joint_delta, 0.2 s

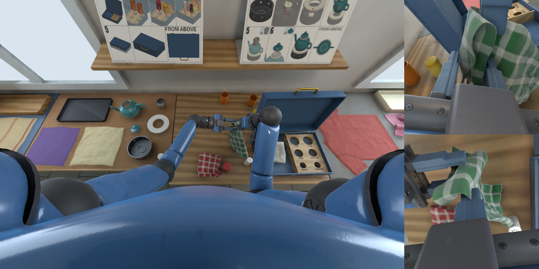R joints 6 0 126 14 -108 1, 467 -202 206, 32 21 -92, 4 -98 -20, 2. L joints -22 19 64 83 -67 -122, 506 -179 165, 0 -99 -17, -89 8 -46, 36. Torso joints 752. Base. Head 0 63. Camera 94 0 858, 45 0 -89, 0 -100 0

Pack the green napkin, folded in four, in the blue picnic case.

R500500500500500500498 L500500500500500500488 B500500500
